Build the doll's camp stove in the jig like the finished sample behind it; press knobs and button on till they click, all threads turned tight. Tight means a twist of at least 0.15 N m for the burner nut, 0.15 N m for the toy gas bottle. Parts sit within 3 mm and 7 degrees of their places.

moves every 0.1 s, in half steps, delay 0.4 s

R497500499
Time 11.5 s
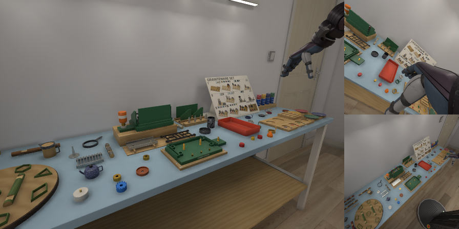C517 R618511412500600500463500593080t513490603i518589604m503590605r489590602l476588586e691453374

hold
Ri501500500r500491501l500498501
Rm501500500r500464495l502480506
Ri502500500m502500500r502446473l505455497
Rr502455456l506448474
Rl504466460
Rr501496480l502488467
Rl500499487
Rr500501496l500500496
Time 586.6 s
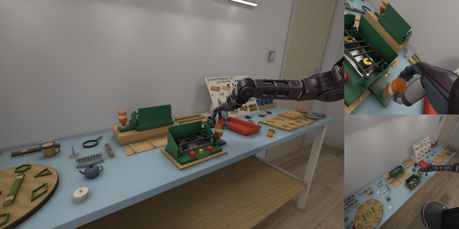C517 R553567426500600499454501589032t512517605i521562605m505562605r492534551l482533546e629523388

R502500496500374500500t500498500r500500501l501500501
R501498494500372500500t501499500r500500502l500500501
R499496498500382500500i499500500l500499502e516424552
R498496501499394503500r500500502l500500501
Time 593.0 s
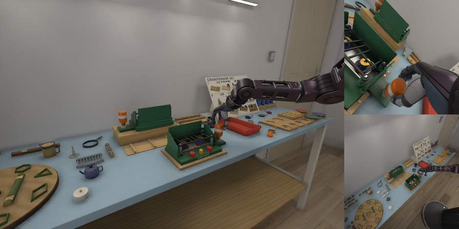C517 R553567426501600500434501575040t512513604i520567606m505566605r492534549l481534544e632521390

R501496502501402502500r500500502
R499496498500396500500l500500501
R498498497500386500500r500500502
R497498495498388501500
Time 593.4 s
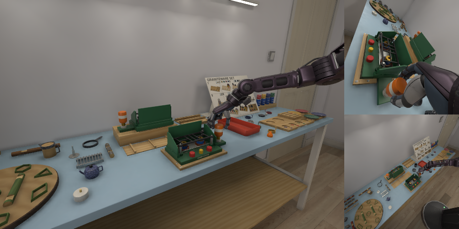C517 R553567426501600500401502513042t512512604i520567606m505566605r492533553l482533548e636506400

R497496495499426503500r500501501e421490505
hold
R503498498502494499500
Rl500500501
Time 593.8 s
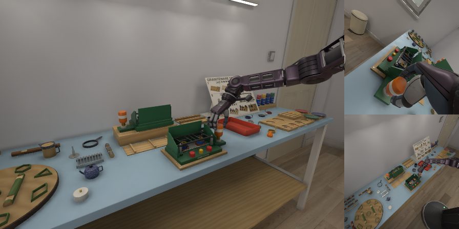C517 R553567426501600500415501448042t512512604i520567606m505567605r492533555l482533549e625505402

hold
R499500498500500500500
hold
hold
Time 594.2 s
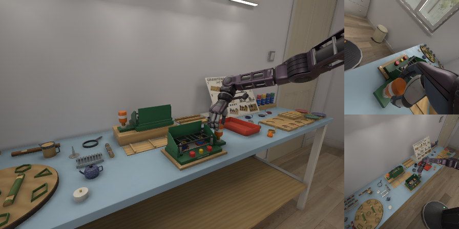C517 R553567426500600500429500430042t512512604i520567606m505567605r492534555l482533549e615504403

Rt500502500i500497500m500498500
R498496497t500505500i500495500m500495500
Ri500495500
Rt500505500i500494500m500495500
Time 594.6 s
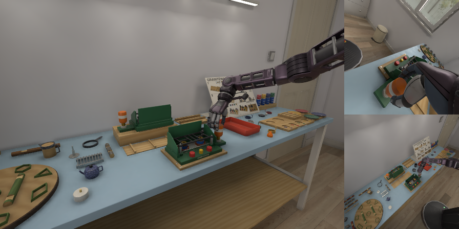C517 R553567426500600500429500430041t512512604i520566606m505567605r492534555l482533550e614504402

R501498497t500504500i500500499m500495500
R501498497500508500500t501505499i500496499m500498499l500500499
R502500499500546500500t501515497i499492498m500494498r500500498l501500498
R502500499502588499500t502522494i499488498m500491497
R503498498502608499500t501517496i499491498m500493498r500500497l501500498
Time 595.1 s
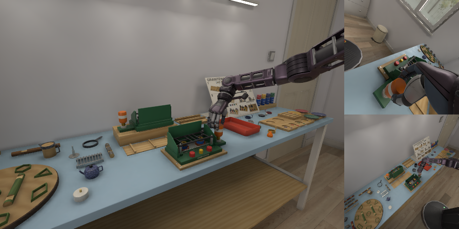C517 R553567426500600500429500430034t512516605i520562606m505562605r492534555l482533550e614504402

R503498498501606502500t501518495i499489498m500491497l501500498
R501498497499600503500t502522494i498487497m500489496r500500498
R501498497499594503500t503523493r500500498l500500498
R499498496500592500500r500500498l500500498
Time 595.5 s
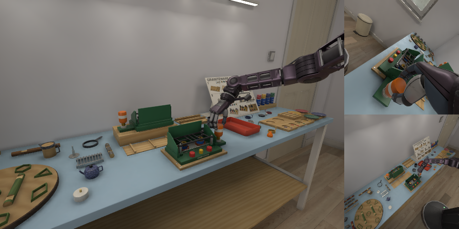C517 R553567426501600501406502466031t512518604i520562605m505562605r492534553l483533548e627504403

R499498496500600500500i498487497r500500498
R498498497500614500500
R499498498501624502500r500500498l500500498
R499498498501632502500
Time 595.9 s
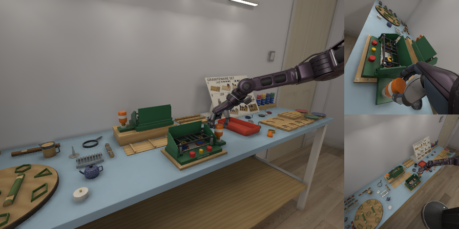C517 R553567426501600500402501520031t512518604i520562605m505562605r492534551l483533546e635503402

R499498498501608502500
R499496498502562499500
Rt504523493r500501499l500501499
hold
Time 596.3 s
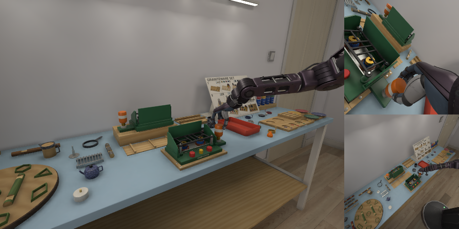C517 R553567426500600499449501586031t512518604i520562605m505562605r492534549l482533544e632514396

R500498500500502500500
hold
Rr499501499l500501500
Rt503518495i499490498m499492498
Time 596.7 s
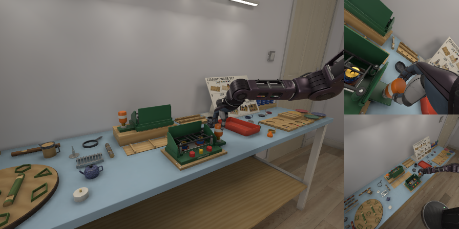C517 R553567426500600500474500597031t512518604i520561605m505561605r492534548l482534543e627518393

Rt501506499i500497499m500497499r500501500
Rt500499500i500501500m500501500r501499501l500499500
Rt500497500i500504500m501503500
Rt500496500i500505500m500505500
hold
Ri500502500m500502500
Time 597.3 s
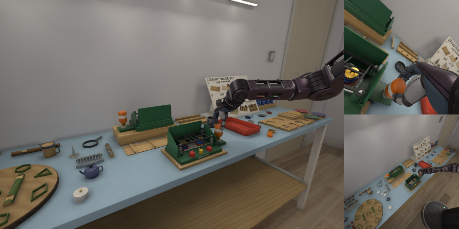C517 R553567426500600500475500597032t512516604i520561605m505561605r492535547l482535543e627518393

Rt500498500r499500502l501499502
R501498497500492500500t501499500r499501504l501499504
R501500497500452500500r499500504
R501500497499408498500
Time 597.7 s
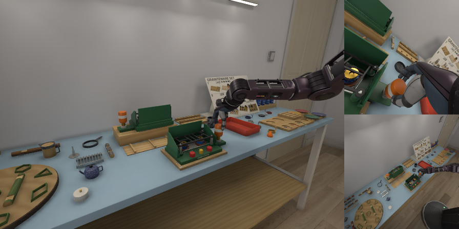C517 R553566426500600500475500597041t512512604i520566605m505566605r492534548l482534543e627518393

R501500497499378498500r500500502l500500503
R501498497500374500500m500501500
R501498497499386503500r500500502e519428538
R500496500499400503500l500500501
R499496503501408502500r500500502l500500501
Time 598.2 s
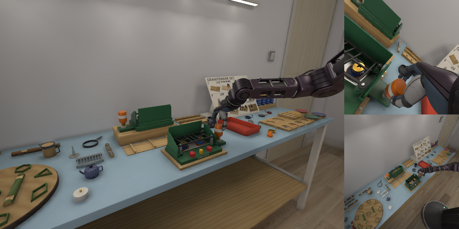C517 R553567426501600499441501581042t513512604i520566605m506566605r491534552l482533547e634512397

R499496503501408502500
R500498500500406500500r500500501
R499498498498398501500t500505500i499495500m500496500
R497498495498386501500
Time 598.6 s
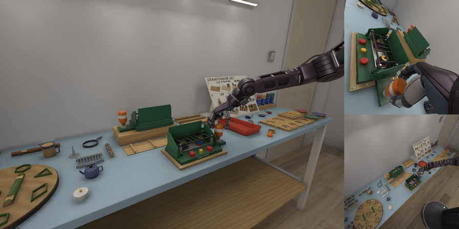C517 R553567425501600500404502529042t513512604i520566605m506567605r492534554l482533549e636502402

R497496495499394503500t500505500i499500500m500496500
R498496494501434502500t500504500i500501500m500501500
R501498497500474500500t500502500i500499500m500499500
Rt500512498i500493499m500495499r500500499l500500499
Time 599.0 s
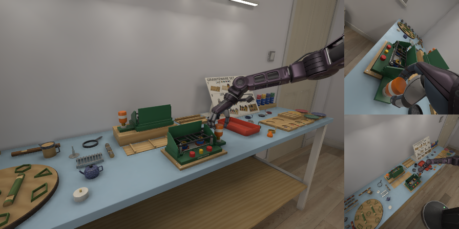C517 R553567426502600500404502471041t513512604i520566605m506566605r492534555l482533550e628502403

R502498499502520499500t501521494i499488498m499490497r500500497l501500498
R501500497502566499500t501525493i499487498m499488497
R502500499502600499500t502525492i499487497m499488496l501501498
R502498499501608502500m500488497r500500498l501500498e593484505
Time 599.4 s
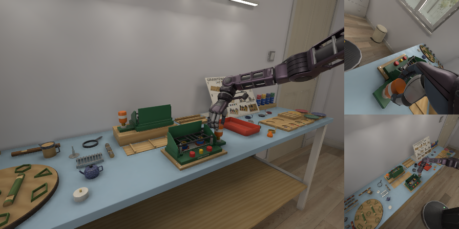C517 R553567426500600500429500430036t513515605i520565605m506564605r492534555l482533550e615503403

R500498500501600502500r500500498
R499498498501594502500r500500498l500500498
R499500498500590500500e534500494
R499498498498590501500t507524492m499487496r500500498l500500498
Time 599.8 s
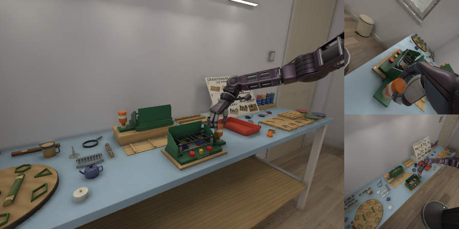C517 R553567426501600500410501457031t512518604i520562605m505562605r492534553l482533548e625504403

R500500500498600501500t510524493r500500498l500500498
R499498503500614500500t513524493l500501498
R499498503503626501500
R499498503503630501500t517524493i496490498r500501499
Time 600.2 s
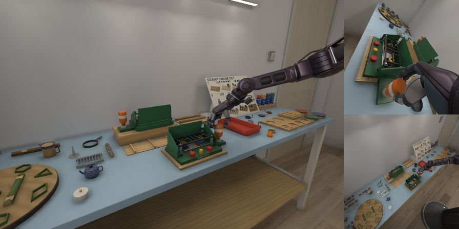C517 R553567425501600500401501516030t508519604i521561605m506563605r492534551l482533546e635500403

R496496498503604501500t518521494i496491498m499492497l500501499
R493498493500558500500t516515496i497492498m499498499r500501499
R489498491t514508499i499494499m500503501
Rt512503500i500496499m500506502r499501499
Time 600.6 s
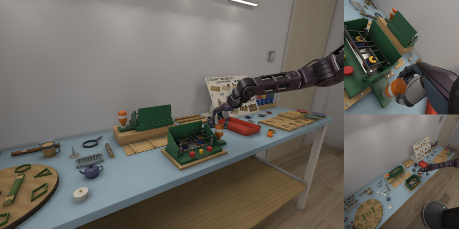C517 R553567426501600499433501575028t504519603i522560605m506560605r492534549l482534543e634509399

Rt511500501i500497500m500504502
R491500494t510499501i500498500m500503501r500500501l500500501
R503500498t511503500i499495499m501500500l500500502
R516500502t508505499i500495499m500499499r500500501l500500501
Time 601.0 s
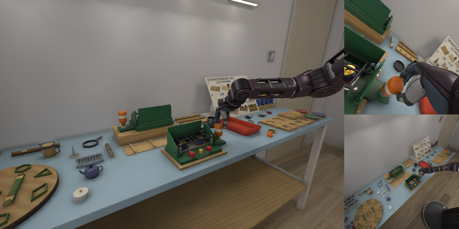C517 R555566427500600500475500597021t506524603i519561605m505555603r492535548l482535543e628516395

R517498503t499503500i500498500m500499500r500500499
Rt494500499i500501500m499501500l500500499
Rt493498499i500504500m500504500
Rt497493500i500506500m500506501
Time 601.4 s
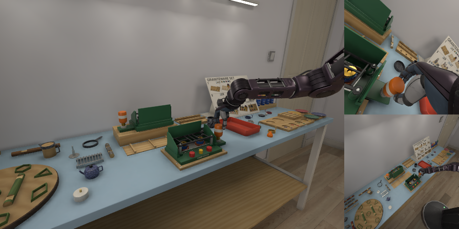C517 R554566426500600500475500597030t510519604i519563605m505560605r492535548l482535543e628516395

R499500498t502493501i500504500m500506501r500499503l501499503
Rt504494501i500501500
Rt505497500r500499506l501499505
Rm500501500
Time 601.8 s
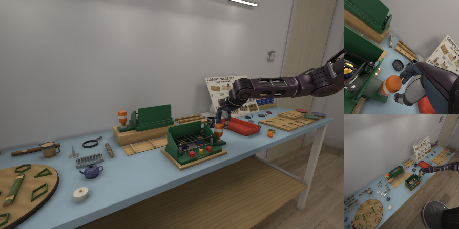C517 R556566427500600500475501597031t507519603i519564605m505561604r492535547l481535543e630515395

Rt502500500r500500504l500499503
Rl500499502
Rr500500502l500500501
Rl500500501
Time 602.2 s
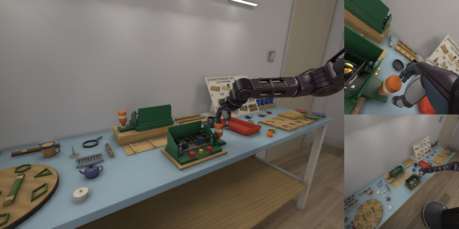C517 R557566427500600499475501597041t510512604i519567605m505566605r492534551l482534546e630515395

hold
R498500497500490500500
R492500496500448500500
R487500495500406500500e542452527
R483498492500378500500e541436535
R483498492500376500500e522434536
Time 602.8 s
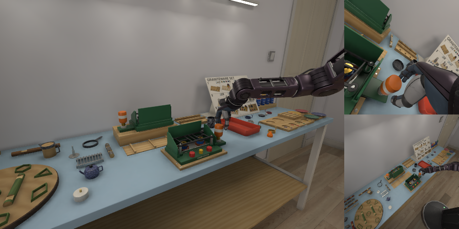C517 R557566427500600499475501597041t512512604i519566605m505566605r492534555l482533550e630515395

R488498493499390503500e505440533
R494496499499402503500e494452526
R501496502501412502500
R501498502501412502500
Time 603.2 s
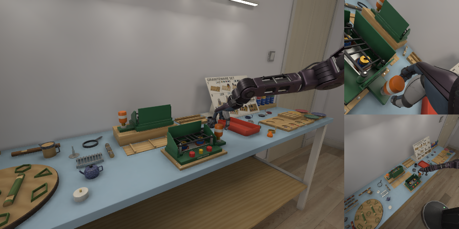C517 R554567426501600499432501574041t512512604i519567605m505566605r492534555l482533550e635508399

R500498500501408502500
R496498498500402500500t501505500i500495500m500495500
R498498497500390500500
R497498495498392501500i501500500m500495500
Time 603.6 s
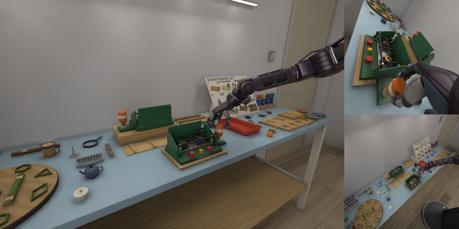C517 R553567426501600500401501510041t512512604i519566605m505566605r492534555l482533550e634499404

R499498496498426501500t500504500m500501500
Rt500502500i500498500m500499500
Rt500512498i499492499m500494498r500500498l501500499
R501498497502510499500t501521495i499488498m500489497l501500498
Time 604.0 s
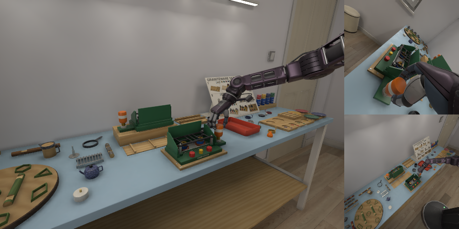C517 R553567426501600501410501456036t512515604i520565606m505563605r492534555l482533550e624502404

R501498497502546499500t502525492i499487497m500487495r500500497
R502498499502582499500m500488496l501500498e588492505
R502498499501604502500t503526492i498488497m500487496r500500498l500500498
R500498500501606502500t508525493m499485496r500500498
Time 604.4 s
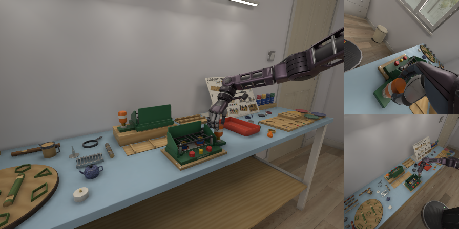C517 R553567426500600500429500430033t513517605i520563605m505563605r492534555l482533550e614503403

R500498500501604502500t512524492m499484495r500500498l500500498
R501496497499594503500t515523493m499486496r500500498e544498494
R499496496499566503500t516519494i497490498m500492497r500500498l500501498
Rt516513497i498492499m500497499r500500498
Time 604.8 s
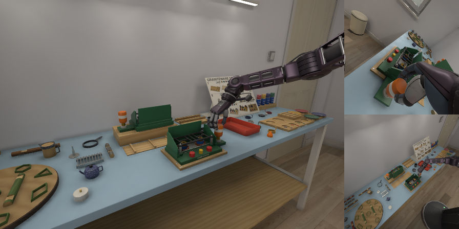C517 R553567426501600500407501464029t506520604i522561605m506563605r492534552l483533547e627502404

Rt514508499i498495499m500501500r500501498l500501498
R497498488500502500500t512504500i499496499m500503501
Rt511502500i499497499m500503501l500501499
Rt510501501i500498500r499501500l500501500
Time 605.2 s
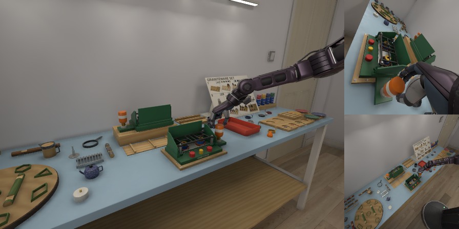C517 R553567427500600500403500524022t505523603i520561605m505555604r492534550l482533545e636500403

R498498494t511503500r499501501l500500501
R502498506t512511498i499493499m500497499
R505498514t507508499i500496499m500497499
R505498511t499501500i500499500m500499500r500500499l500500499
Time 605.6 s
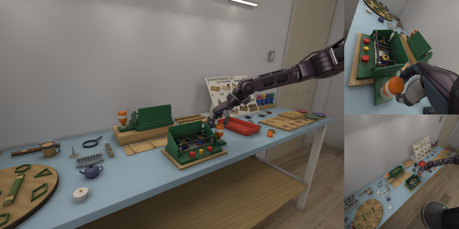C517 R553567427500600500403500526025t505521603i519561605m505557604r492535548l482534543e636501403

Rt496498500i500502500m500504501
Rt495495500i500505500m500507501
Rt498490500i500509500m500510501r500499501l500500501
Rt502491500i500506500m500509500r500499504l500500502
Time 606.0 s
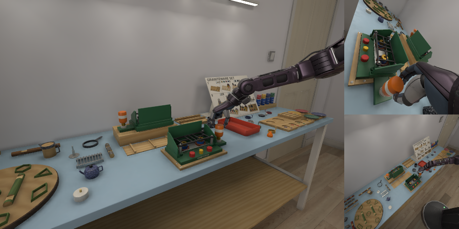C517 R554567428500600499403500526026t512520604i520562605m505556604r491535549l482534544e636500403

Rt504494500m500507500r500499503l500499502
Rt504497500l501498503
Rr500500502l501498503
Rt502499500
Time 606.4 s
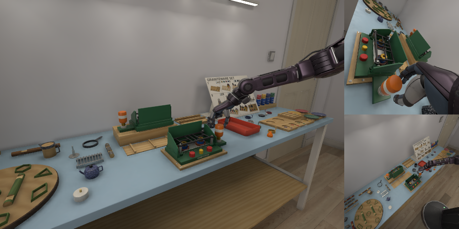C517 R554566429500600499403500526040t507513604i520568605m505564605r491535549l481534544e636500403

hold
Rr500500502l500500501
Rl500500501
Rr500500502
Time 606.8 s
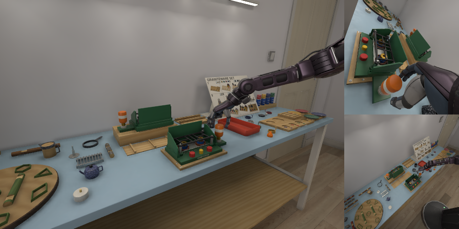C517 R554567429500600500403500526047t511509604i520569605m505569605r491534552l482532547e636500403

Rl500500501
Rr500500501
hold
Rl501501501
hold
R499498498
R499488498
R501472497
R504448492
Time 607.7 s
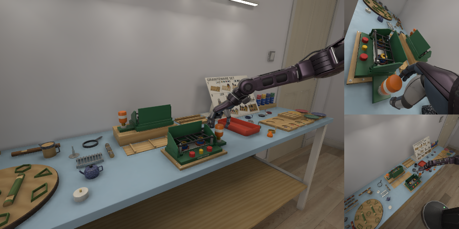C517 R554567429500600500403500526048t513509604i520569605m505569605r491534555l482533550e636500403

R512428482
R526420463
R542422445
R546440440
R538456450
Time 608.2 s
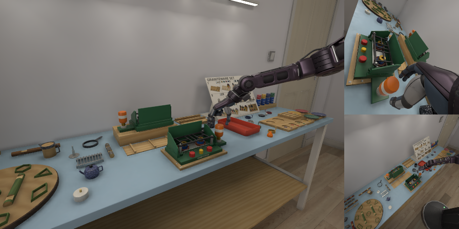C517 R554562429500600500403500526048t513509604i520569605m505569605r491534555l482533550e637498404

R522476468
hold
hold
hold
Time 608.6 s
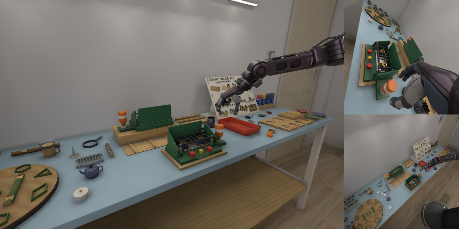C517 R561548421500600500404500526048t513509604i520569605m505569605r491534555l482533550e647489405

hold
hold
hold
hold
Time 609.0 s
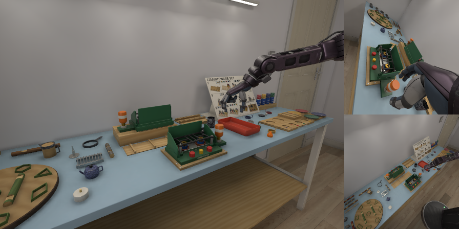C517 R564545417500600500404500526048t513509604i520569605m505569605r491534555l482533550e651486404

hold
hold
R497498499
hold
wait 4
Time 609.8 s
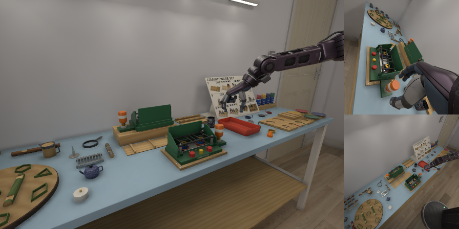C517 R563545417500600500403500526048t513509604i520569605m505569605r491534555l482533550e650486404

hold
hold
hold
hold
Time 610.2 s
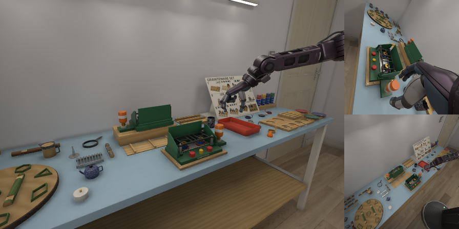C517 R563545417500600500403500526048t513509604i520569605m505569605r491534555l482533550e650486404

hold
hold
hold
hold
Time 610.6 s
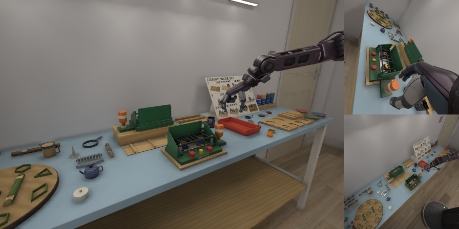C517 R563545417500600500403500526048t513509604i520569605m505569605r491534555l482533550e650486404

done
